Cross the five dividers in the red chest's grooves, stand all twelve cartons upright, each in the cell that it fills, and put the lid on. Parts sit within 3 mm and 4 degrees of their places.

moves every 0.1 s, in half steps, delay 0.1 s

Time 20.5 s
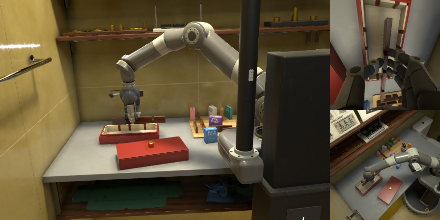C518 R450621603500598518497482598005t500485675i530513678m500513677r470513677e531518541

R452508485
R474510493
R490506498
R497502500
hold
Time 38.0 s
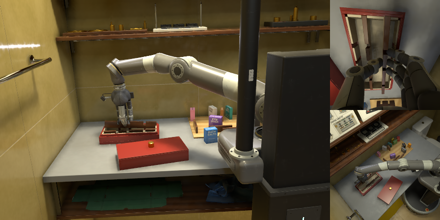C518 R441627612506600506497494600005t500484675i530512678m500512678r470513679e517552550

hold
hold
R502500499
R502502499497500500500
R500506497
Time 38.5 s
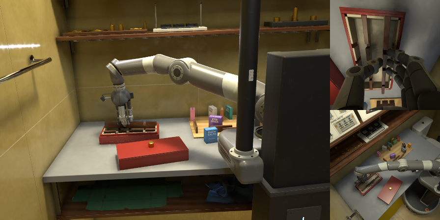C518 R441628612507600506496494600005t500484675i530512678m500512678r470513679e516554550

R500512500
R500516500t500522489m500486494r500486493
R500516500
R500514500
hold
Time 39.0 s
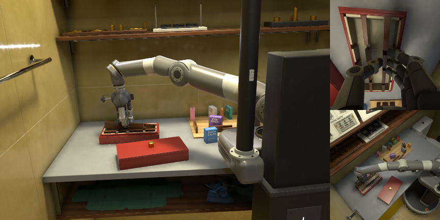C518 R441630612506600505496495600005t500484675i530512677m500512678r470513678e516556551

hold
hold
R500504500
R500500500500500500500t500517492i500491496m500489496r500489495
Rt500506498i500497499m500496499r500496499
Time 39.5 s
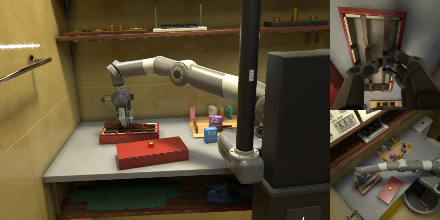C518 R441630613506600505496495600005t500484675i530512678m500512678r470513678e516556551

Rt500499500i500501500m500501500r500501500
Rt500498500i500502500m500502500r500502500
Rt500497500i500503500m500503500r500503500
Rt500497500i500503500m500503500r500504500
hold
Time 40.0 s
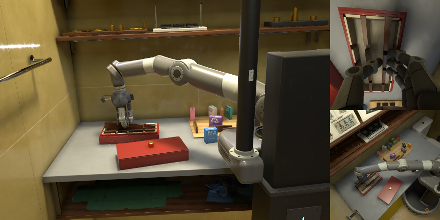C518 R441630612506600505496495600011t500481675i530515678m500515678r470516679e516555551

Rt500499500i500503500m500503500r500504500
Rm500503500
Rt500499500i500502500
hold
Ri500501500r500500499
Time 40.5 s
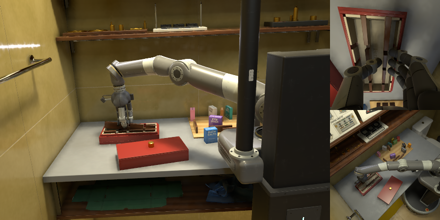C518 R441630612506600505496495600016t500480675i530518678m500519678r470520679e516555551

R503498500500500503500
R503498500500500510500
R506494501502500519500
R507494499503500523500e553406511
R507494496503502523500
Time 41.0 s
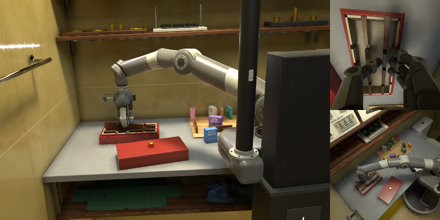C518 R441629613497600506497494600017t500479675i530519678m500519678r470520678e521544551

R505496496501502517500
R502496499
hold
hold
Rt500502500i500498500m500497499r500498500
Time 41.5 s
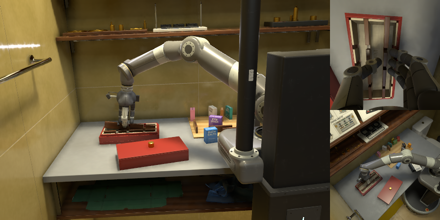C518 R442629612487599507498493600017t500479675i530519678m500519678r470520678e528533553

Rt500504500i500495500m500494499r500496500
Rm500495500
Rt500504500i500495500m500496500r500496500
Rt500504500i500495500m500501500r500496500
Rt500499500i500495500r500496500
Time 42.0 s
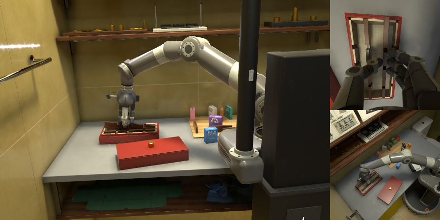C518 R442629612487599507498493600009t500482676i530514678m500515678r470516678e528533553

Rt500501500i500499500m500499500r500499500
Rt500511496i500494497m500493498r500495498
Rt500520491i500490495m500488496r500491496
Rt500524488i500487494m500487495r500488495
hold
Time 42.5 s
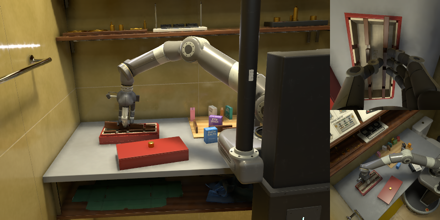C518 R442629612487599507499493600006t500484675i530513678m500513678r470514678e528533553

Rr500488495
Ri500487494m500487495
hold
hold
hold
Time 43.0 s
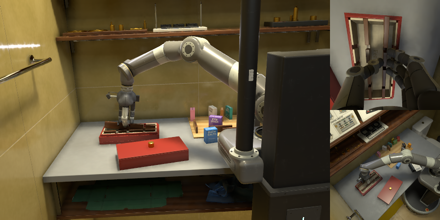C518 R442629612487599507499493600005t500485675i530513678m500513678r470514678e528533553

R500496500499500496500
R498492501498500491500
R500490503500500490500
R498492501500500490500
R499496498501500492500
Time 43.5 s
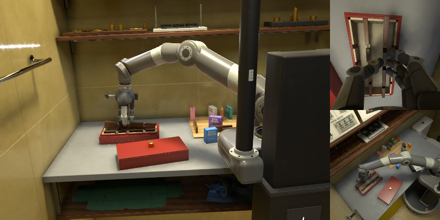C518 R442627613493600506498494600005t500485675i530513678m500513678r470514678e526536552

R499502498501500494500
hold
hold
hold
hold
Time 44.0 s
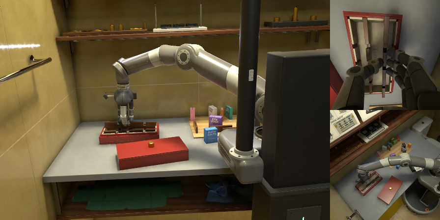C518 R441627612496600507498493600005t500485675i530513677m500513678r470514678e523540552

R500504500500500497500
R498510501501500494500
R497514500501498494500
R497516500501500494500
R500512500499500496500
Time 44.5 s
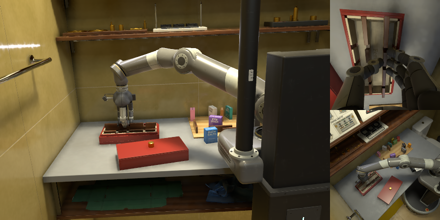C518 R441630613500600507497493600005t500485675i530513677m500513678r470514678e521543551

R500510500
R500506500
hold
hold
hold
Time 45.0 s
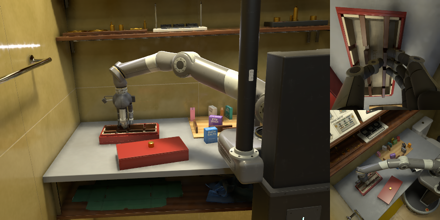C518 R441632613501600506498494600005t500485675i530513677m500513678r470514678e520547552

Rt500517493i500490497m500490497r500491497
R500496500t500506498i500497499m500497499r500497499
Rt500499500i500501500m500501500r500501500
Rt500498500i500502500m500502500r500502500
Rt500497500i500503500m500503500r500503500
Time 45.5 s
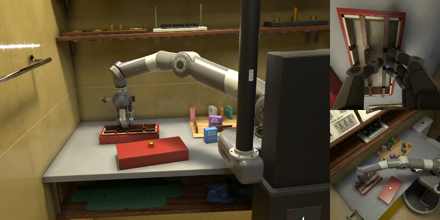C518 R441631613501600506497494600008t500483675i530514678m500515678r470515678e520547552

hold
Ri500503500m500502500r500502500
Rt500498500m500502500r500502500
Ri500502500m500502500
R502498499
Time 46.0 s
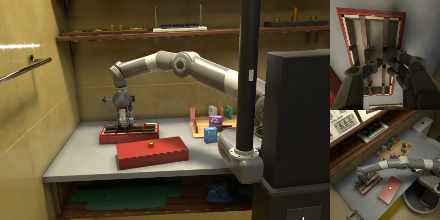C518 R441631613501600506497494600014t500481675i530518678m500518678r470518678e520547552

R502488499t500499500
R500476500
R500466500
R500462500
R500466500
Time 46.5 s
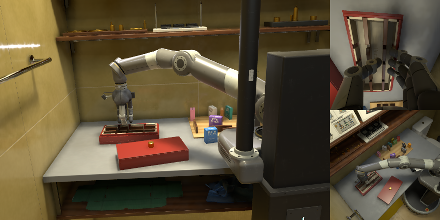C518 R441626612501600506497494600016t500479676i530519678m500519678r470519678e520545551

R501476502
R501488502
hold
hold
hold
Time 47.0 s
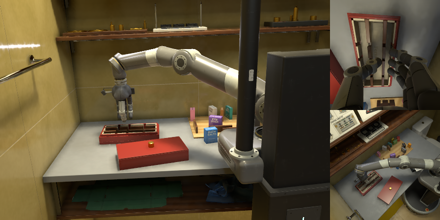C518 R441621613501600506497494600016t500479676i530519678m500519678r470519678e520544551

Rt500499500i500501500m500501500r500501500
Rt500489504i500516504m500511503r500515504
Rt500467508i500548506m500533507r500548506
Rt500443505i500580494m500554504r500580494
Rt500439497i500586477m500555498r500586478
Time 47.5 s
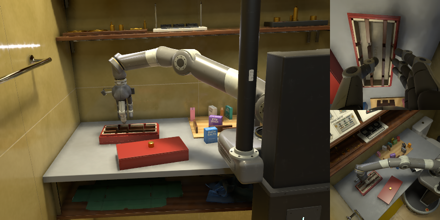C518 R441621613501600506497494600037t500470679i530535683m500530682r470535683e520545551

Rt500455493i500560475m500543493r500560475
Ri500530482m500523494
Rt500488496i500513490r500511491
Rr500506494
R502500499t500501499m500497500
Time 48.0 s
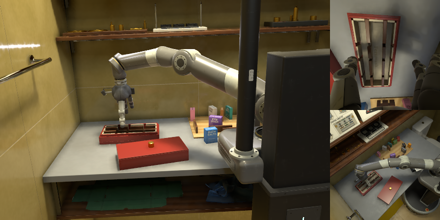C518 R441621613501600506497494600152t500409677i530623659m500590679r470622660e520545551

R507500499t500511500m500489500
R516500500t500511499
R527498498t500510499m500490499r500501500
R535498495t500508499m500490499
R543498496t500507499m500490499
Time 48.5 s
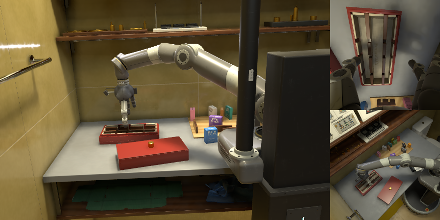C518 R445622612501600506497494600133t500420676i530624658m500577678r470626656e523539551

R553500498t500506500m500489500
R557500497500498500500t500507500m500488500
R560498495t500507500m500487500
R560498495t500508500m500488500
R559498496t500508500m500488500
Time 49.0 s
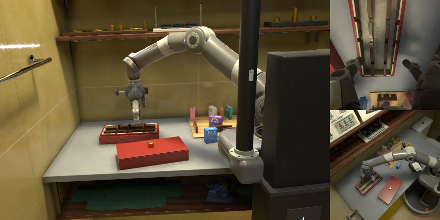C518 R460621611501600507496493600105t500430676i530624658m500558678r470625657e533523549

R559500496500498500500t500509500m500488500
R560500498t500509500m500488500
R562498496t500510500m500488500
R562498496t500510500m500488500
R559500496t500510500m500488500
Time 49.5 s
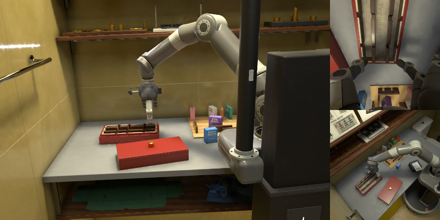C518 R476621610500600507495493600076t500442676i530624658m500541678r470625657e543512547

R559500496500498500500t500509500m500488500
R559500496t500511500m500488500
R560498498t500512500m500488500
R560498498t500512500m500490500
R559500496t500512500m500495500e536478494
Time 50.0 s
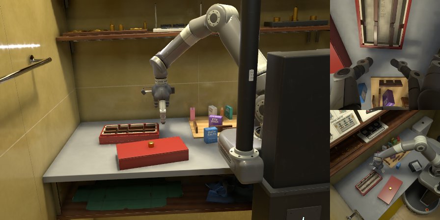C518 R491621609500600507494493600048t500454676i530624658m500525678r470625657e553504544

R560500495499498498500t500513500m500496500
R559500496t500513500m500498500
R559498496t500513500
R560500495500500500500t500503499m500496499
R560500498t500509496i500498502m500485494r500497503
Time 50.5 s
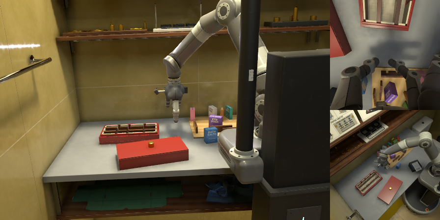C518 R508621607500600507493493600022t500474676i530624658m500519678r470625657e562498542

R560500498500498500500t500503500i500501499m500499500r500499500
R559500496t500509498i500499501m500491497r500498502
R559498496t500500501i500502498m500508503r500502498
R559500496t500501501
R560500498
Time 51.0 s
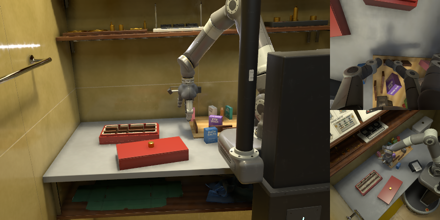C518 R525621606499600507493493599010t500480675i530623658m500512676r470624658e571493538

R559500496500498500500m500504501r500502498
R559498496
R559500496
R560500495
R560500495499498498500
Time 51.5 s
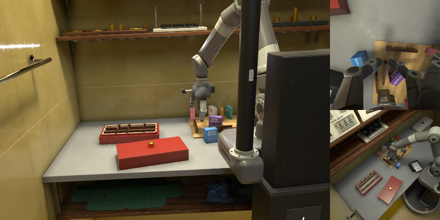C518 R540621605499600508492492599016t500479676i530623659m500518678r470622659e578489534

R560498498
R560500498
R559500496500500500500
R559500496
R560500498
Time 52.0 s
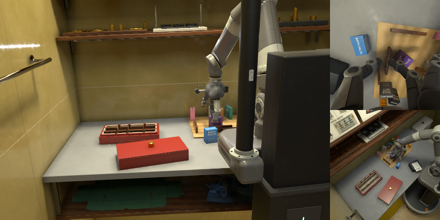C518 R558621604499600507490493599016t500479676i530623659m500518678r470622659e583487530

R560500498500498500500
R559500496
R556500496
R553500495
R549502496
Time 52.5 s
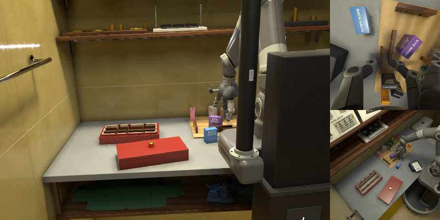C518 R573621603499600507489492599016t500479676i530623659m500518678r470622659e588486526

R542500497
R533500499500498500500
R527500498
R519500498
R512500498
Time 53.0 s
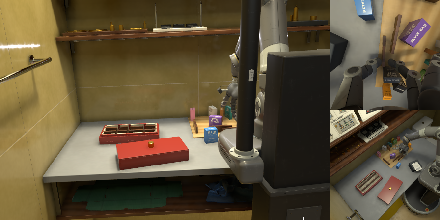C518 R583621602499600507489492599016t500479676i530623659m500518678r470622659e591485525

R506500501
hold
hold
hold
R499518498
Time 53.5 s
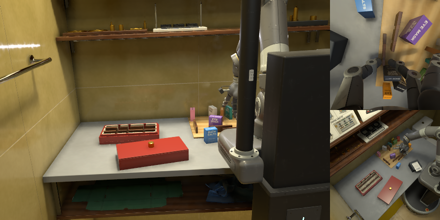C518 R584621602499600507489492599016t500479676i530623659m500518678r470622659e592485525

R499538498502502499500
R500554500
R501558502t500504500i500502498m500496500r500502498
R502548499t500505500m500495500
R502532499t500505500
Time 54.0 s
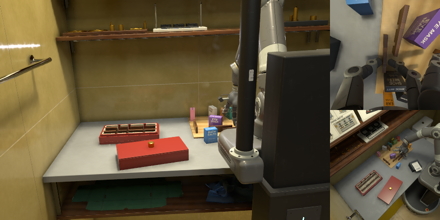C518 R584633602499600508489492599013t500480676i530622659m500517678r470622659e591488533

R500514500t500505500m500495500r500503497
R500504500t500504499m500494498r500503497
Rt500512495i500499500m500480491r500500499
Rt500520490i500496504m500468482r500497503
Rt500523488i500493506m500465479r500494505
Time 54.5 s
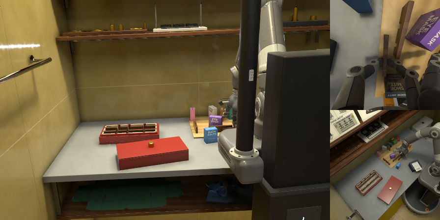C518 R584636602499600508489492599006t500484676i530620661m500513678r470619662e591489536

Rt500523488i500493505m500465480r500493505
R500496500i500493505r500493505
R500482500i500493505r500494504
R500464500t500522489i500493505r500493504
R500442500
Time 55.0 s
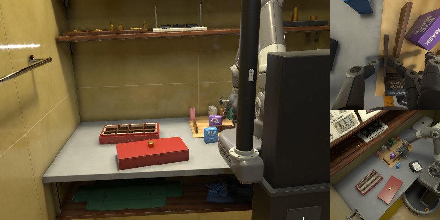C518 R584635602499600508489492599004t500485675i530611668m500513677r470611668e591489535

R493426501499498498500i500497502r500493504
R460432502499488498500i500501499r500493504
R424450502498478501500
R402474503498472501500i500501499r500495502
R394492503500470500500i500497502r500497501
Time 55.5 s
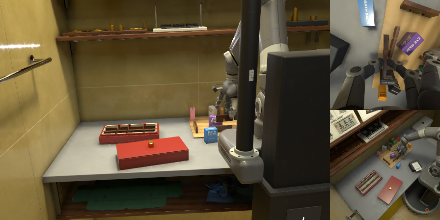C518 R573618602499600508478492597004t500485675i530607671m500513677r470600674e590485524

R390502502500470500500i500496502r500497501
R392502503500470500500i500496502r500496501
R393502502498470501500
R392502503498470501500i500497502r500498501
R392502503501470502500i500496502
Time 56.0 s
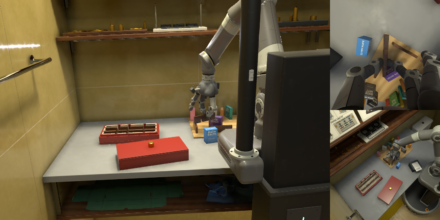C518 R543618603497600506451493587004t500485675i530603673m500513677r470594676e583487530

R393504502501470502500
R393502502500470503500i500499500
R393502505501470502500i500499500
R392502503501470502500i500498501
R393502502500470500500
